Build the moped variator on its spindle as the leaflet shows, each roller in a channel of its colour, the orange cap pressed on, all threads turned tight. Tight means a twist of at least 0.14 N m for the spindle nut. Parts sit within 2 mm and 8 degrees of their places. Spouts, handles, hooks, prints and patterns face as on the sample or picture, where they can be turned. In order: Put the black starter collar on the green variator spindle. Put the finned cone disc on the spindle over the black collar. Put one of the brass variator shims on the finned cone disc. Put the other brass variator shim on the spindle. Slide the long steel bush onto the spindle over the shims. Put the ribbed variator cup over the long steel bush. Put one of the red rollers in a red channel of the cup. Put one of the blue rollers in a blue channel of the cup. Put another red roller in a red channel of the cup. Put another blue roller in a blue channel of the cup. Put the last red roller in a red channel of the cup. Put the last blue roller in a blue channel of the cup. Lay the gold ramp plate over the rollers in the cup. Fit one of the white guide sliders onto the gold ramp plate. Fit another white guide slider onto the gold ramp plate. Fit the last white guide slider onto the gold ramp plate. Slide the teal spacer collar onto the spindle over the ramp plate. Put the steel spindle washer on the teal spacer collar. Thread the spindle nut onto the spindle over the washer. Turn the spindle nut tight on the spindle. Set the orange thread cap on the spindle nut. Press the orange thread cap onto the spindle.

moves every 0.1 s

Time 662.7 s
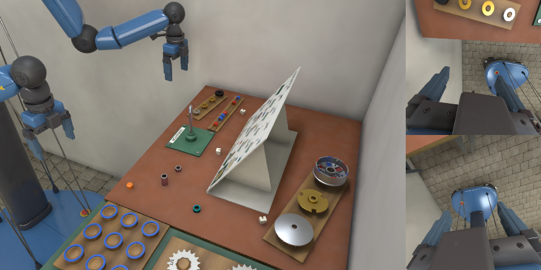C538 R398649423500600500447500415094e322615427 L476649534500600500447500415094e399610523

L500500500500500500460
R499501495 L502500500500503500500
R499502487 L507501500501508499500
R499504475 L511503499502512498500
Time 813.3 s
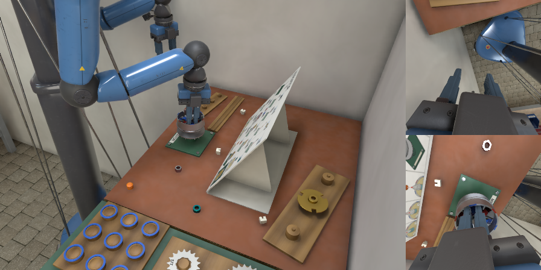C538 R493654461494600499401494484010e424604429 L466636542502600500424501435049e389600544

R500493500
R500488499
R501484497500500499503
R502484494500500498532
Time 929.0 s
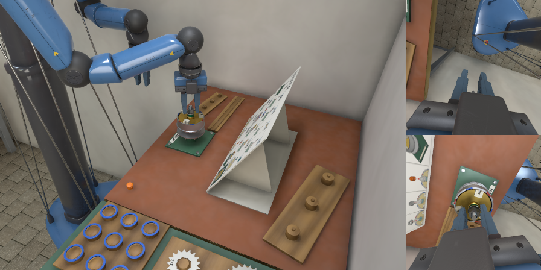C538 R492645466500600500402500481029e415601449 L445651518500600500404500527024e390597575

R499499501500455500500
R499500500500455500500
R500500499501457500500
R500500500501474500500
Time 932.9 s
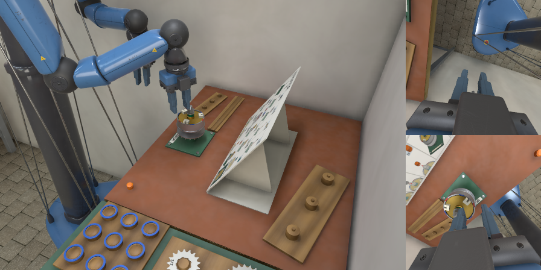C538 R483638454503600501415503447033e407604445 L445651518500600500404500527024e390597575

R470521462499492502500
R472524464499493502500
R473526466499493501500
R473527466499493501500
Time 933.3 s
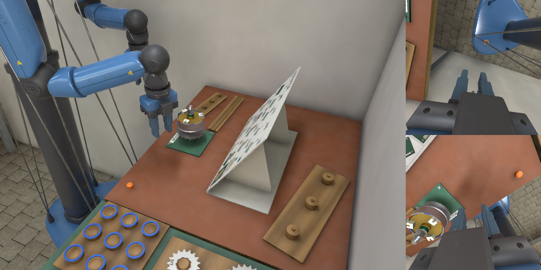C538 R470649438501600500422501437033e393606442 L445651518500600500404500527024e390597575

R472527466500493501500
R472526466500493500500
R473526466499492500500
R473526466499493500500
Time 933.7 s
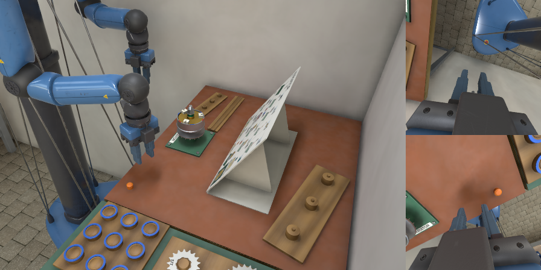C538 R458661423500600501430501429033e381606444 L445650518500600500404500527024e390597575

R474526467499493500500
R478522472499494500500
R485515481499496501500
R492508489
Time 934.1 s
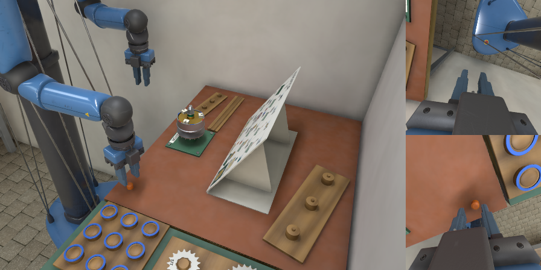C538 R449670412500600500435500424033e377606447 L445650518500600500404500527024e390597575

R497503496500499500500
hold
R500499500
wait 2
R502501499
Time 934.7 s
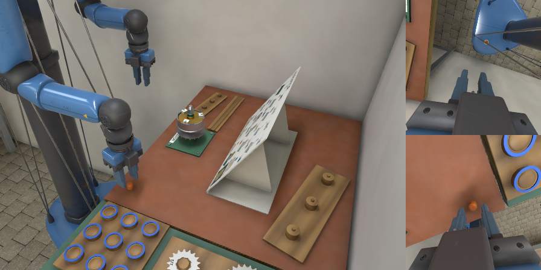C538 R448670412500600501436500423033e377606447 L445651518500600500404500527024e390597575

R503502498
R502505499
R501508500
R500510500
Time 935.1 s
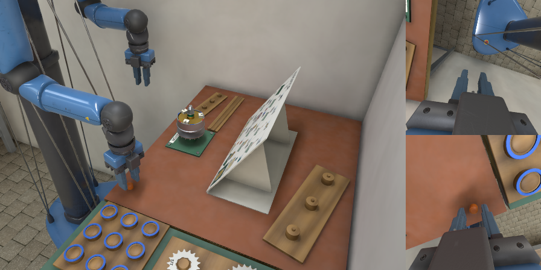C538 R449672411500600501436500423033e378606446 L445651518500600500404500527024e390597575

R500509500
hold
R500501500
R500500500499500500467
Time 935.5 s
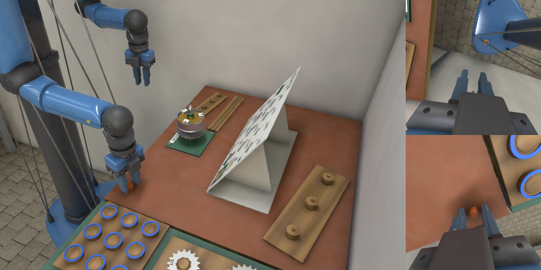C538 R449675411500600500436500423033e378606446 L445651518500600500404500527024e390597575

hold
hold
hold
hold
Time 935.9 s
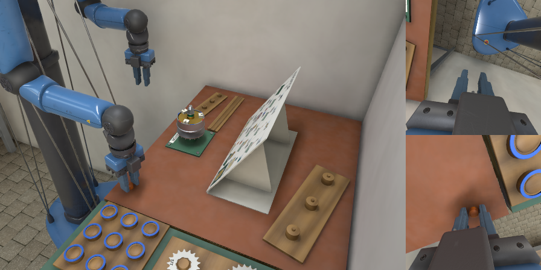C538 R449675411500600500436500423018e378606446 L445651518500600500404500527024e390597575

hold
hold
hold
R500493500
R501484502
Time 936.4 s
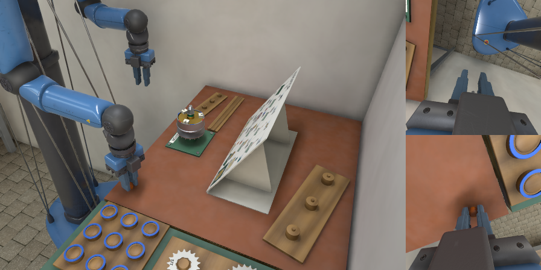C538 R449674411500600500436500423018e378606446 L445651518500600500404500527024e390597575

R507477509500497500500
R513473517500494500500
R520473526501491500500
R526476533501489500500
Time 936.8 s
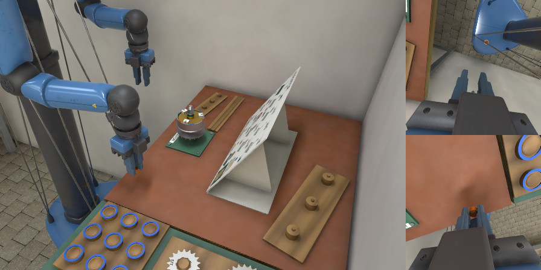C538 R455662418500600500443500418018e379606445 L445650518500600500404500527024e390597575

R528477535500488500500
R528477536501487500500
R528477536501487500500
R528477535501488500500
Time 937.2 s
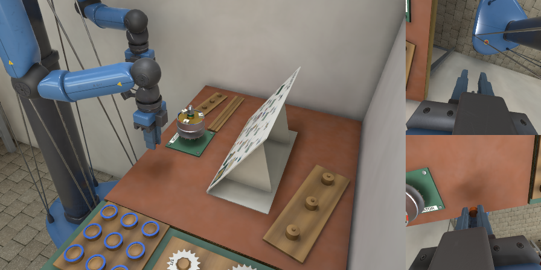C538 R467652434500600500459500409018e388606442 L445651518500600500404500527024e390597575

R527477535501488500500
R527477535500488500500
R528478536500488499500
R528478536501488498500
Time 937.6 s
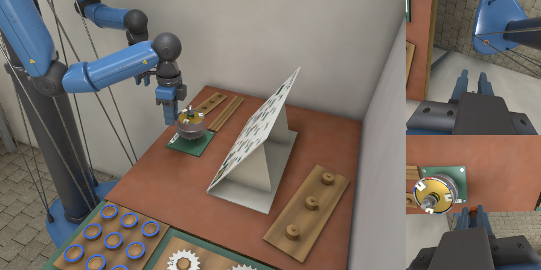C538 R480642450501600499477500403018e402605444 L445651518500600500404500527024e390597575

R528481535501488498500
R526486534500488499500
R519494526500491501500
R511500516500495502500
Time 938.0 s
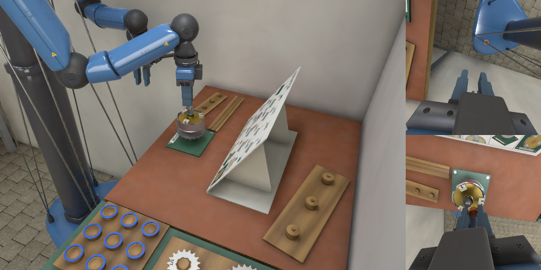C538 R491636464501600500494500400018e415601449 L446651518500600500404500527024e390597575

R505502508
R501501502500499500500
hold
hold
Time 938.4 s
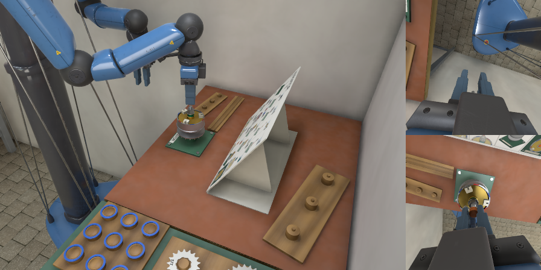C538 R492637466500600500496500400018e417601450 L445651518500600500404500527024e390597575

hold
hold
R501500500
R501502500
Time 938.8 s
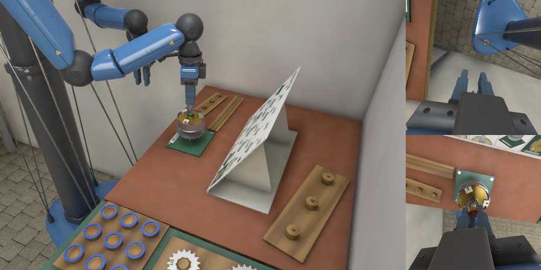C538 R492637466500600500496500400018e417601449 L445651518500600500404500527024e390597575

R500504500
R500505500
R500506500
R500507500
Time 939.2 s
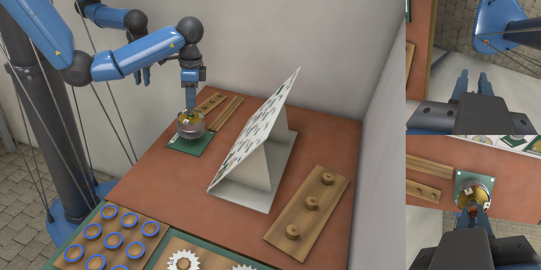C538 R492639466500600500496500400018e416601449 L445650518500600500404500527024e390597575

R500510500
R500513500
R500511500
R500513499
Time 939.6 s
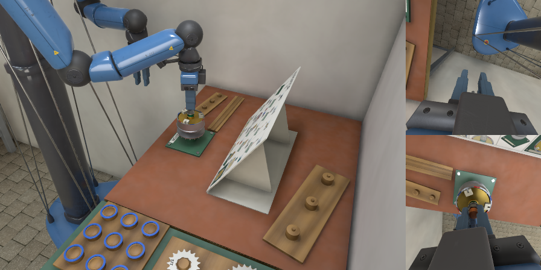C538 R492642466501600500496500400018e416601449 L445650518500600500404500527024e390596575

R500512499
hold
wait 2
R500505499
R500503499
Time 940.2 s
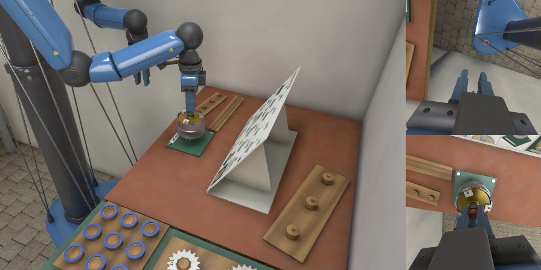C538 R492643466501600500496500400018e416601449 L445651518500600500404500527024e390597575

R500501500
R500499500
R500498500
hold
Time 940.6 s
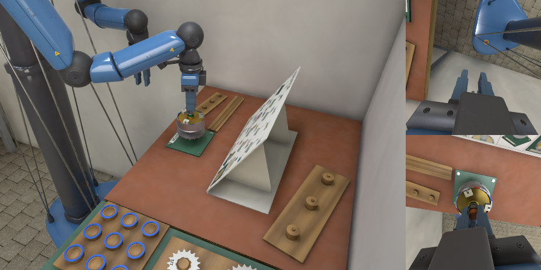C538 R492642466500600500496500400018e416601449 L446651518500600500404500527024e390597575

hold
hold
R500500499500500500512
hold
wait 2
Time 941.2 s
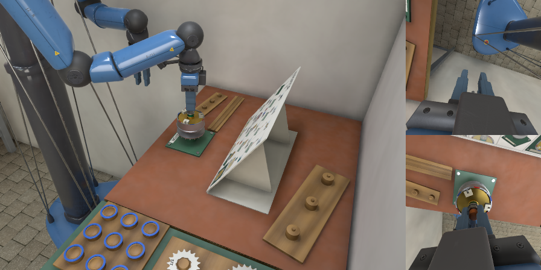C538 R492642466500600500496500400018e416601449 L445650518500600500404500527024e390597575

hold
hold
R499499501
R499495501
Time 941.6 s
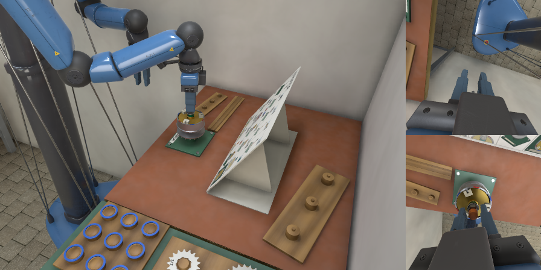C538 R492642466500600500496500400030e416601449 L445651518500600500404500527024e390597575

R499490500
R500488500
R500489500
R500493500
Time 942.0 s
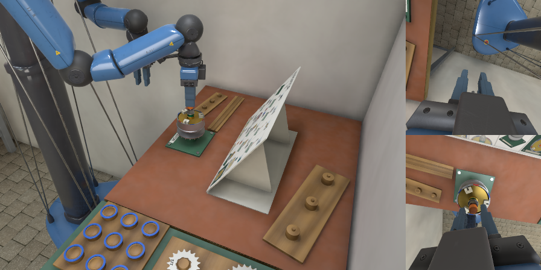C538 R492637466500600500496500400030e416601449 L445651518500600500404500527024e390597575

hold
hold
R500500500500500500470
hold
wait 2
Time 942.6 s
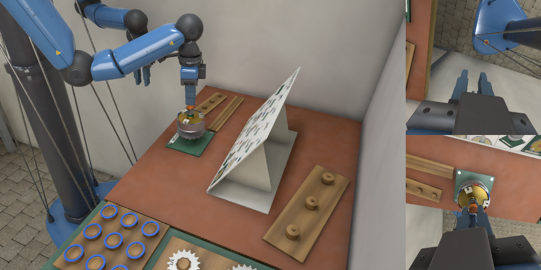C538 R492637466500600500496500400010e417601449 L445651518500600500404500527024e390597575

hold
hold
hold
R499502500
R499505500
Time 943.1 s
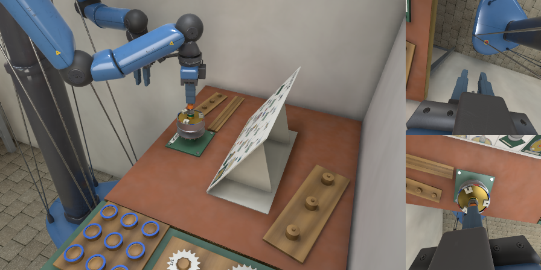C538 R492637466500600500496500400000e416601449 L445651518500600500404500527024e390597575

R500506500
R500507500
R500509500
R500512500
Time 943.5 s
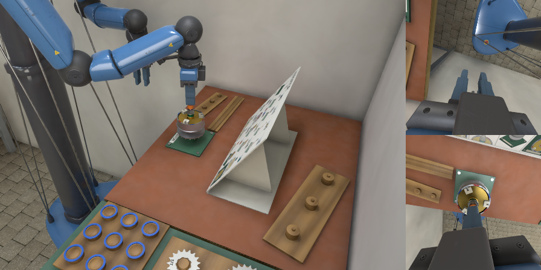C538 R492639466501600500496500400000e416601449 L445650518500600500404500527024e390596575

R500514500
R500515500 L502500500500499500500
R500510500
R500505500 L503500500500500500500
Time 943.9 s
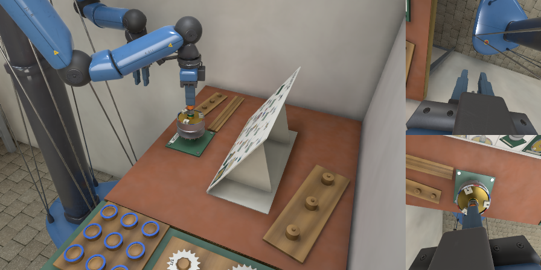C538 R492639466501600500496500400000e416601449 L445650518500600500404500527024e390596575

R500499500
R500494500501500501530
R500494500
hold
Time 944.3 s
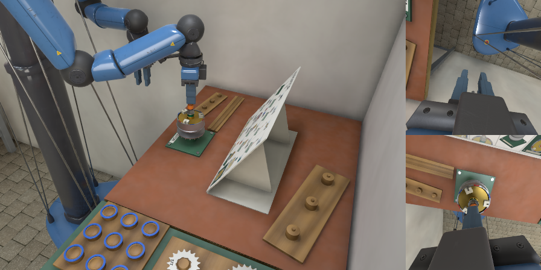C538 R492637466500600500496500400000e417601449 L446651518500600500404500527024e390597575

hold
hold
hold
hold
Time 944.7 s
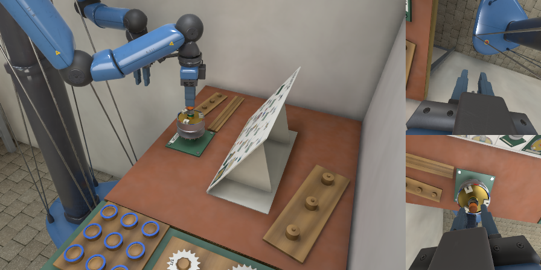C538 R492637466500600500496500400030e417601449 L445650518500600500404500527024e390596575

hold
hold
R499504500 L499500500
R500510500
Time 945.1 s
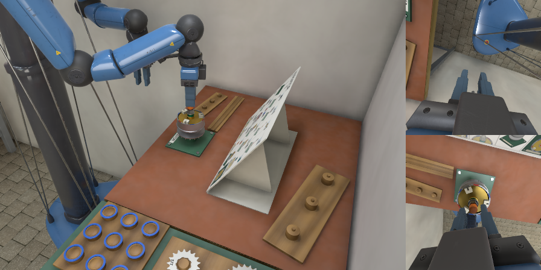C538 R492638466500600500496500400030e417601449 L446650518500600500404500527024e390596575

R500513500
R501512500
R501507500
hold
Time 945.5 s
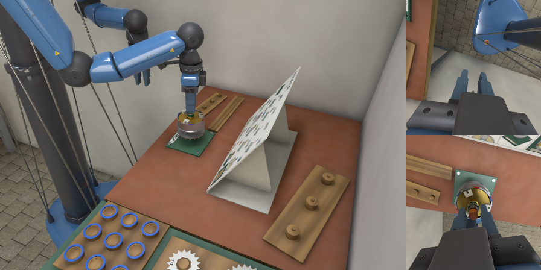C538 R492643466500600500496500400030e416601449 L445650518500600500404500527024e390596575

hold
R499500500500500500470
hold
hold
hold
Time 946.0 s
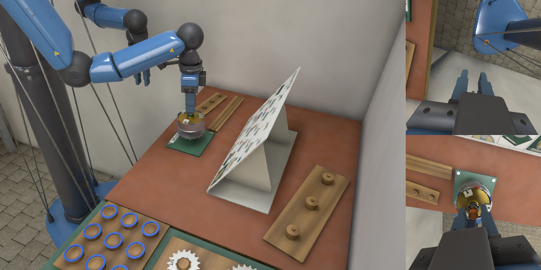C538 R492643466500600500496500400030e416601449 L445650518500600500404500527024e390596575

hold
hold
hold
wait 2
R500499499
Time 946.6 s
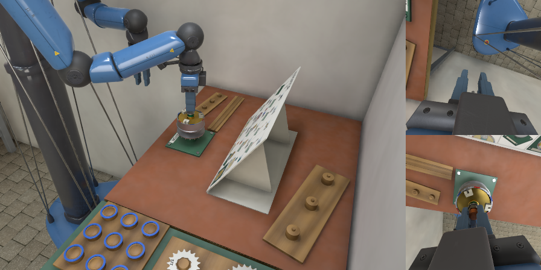C538 R492643466500600501496501400018e416601449 L445651518500600500404500527024e390596575

R500498499
hold
hold
R500498499499500500513
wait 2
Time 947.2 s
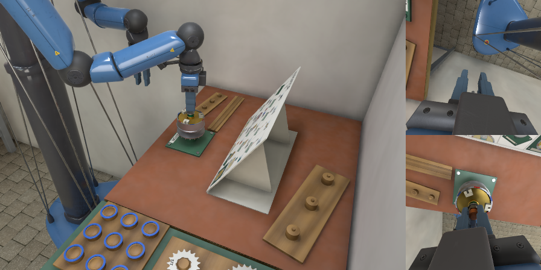C538 R492643466500600500496500400018e416601449 L446650518500600500404500527024e390596575

hold
hold
R500499500
R500495500500500499500
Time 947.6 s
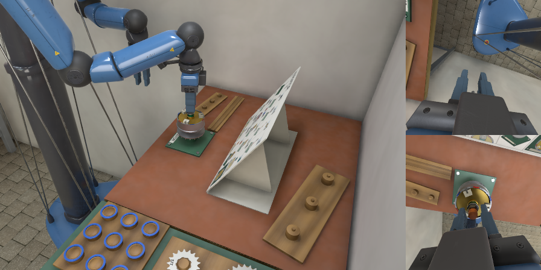C538 R492642466500600500496500400031e416601449 L445650518500600500404500527024e390596575

R501487499
R503484487500500499529
R507486469
R510491455501500499500
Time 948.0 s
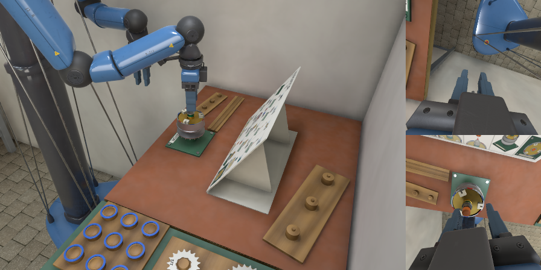C538 R494636459501600500496500400059e417601447 L445651518500600500404500527024e390596575

R511496450
R509499456
R507500469
R504500483
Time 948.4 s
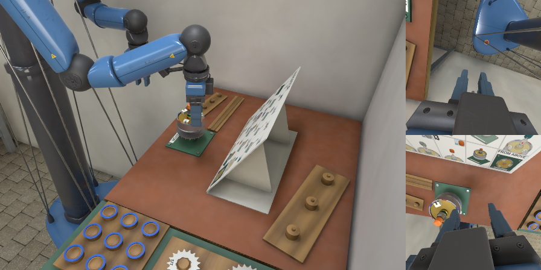C538 R498636441502600501496501400060e420600442 L445650517500600500404500527024e390596575

R501500494499500500500
hold
hold
hold
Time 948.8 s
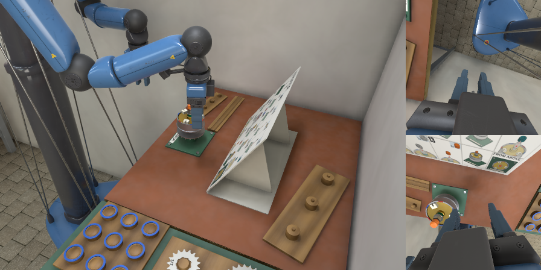C538 R498636439502600500496501400060e420600441 L445651518500600500404500527024e390596575

hold
hold
hold
hold
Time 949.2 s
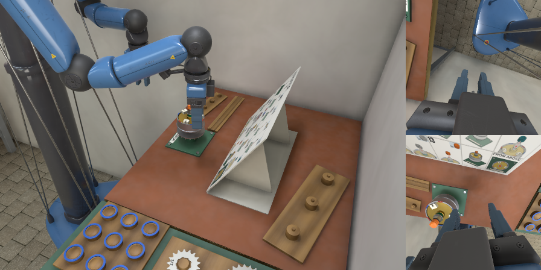C538 R498636439502600500496501400060e420600441 L445651518500600500404500527024e390596575

hold
hold
hold
hold
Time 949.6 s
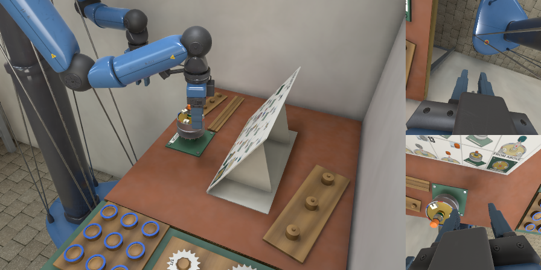C538 R498636439502600500496500400060e420600441 L445650518500600500404500527024e390596575

hold
hold
hold
hold
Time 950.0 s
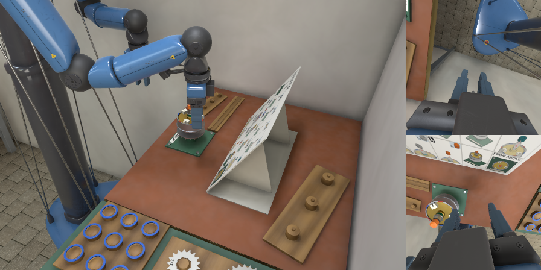C538 R498636439502600500496500400060e420600441 L445650518500600500404500527024e390596575

done
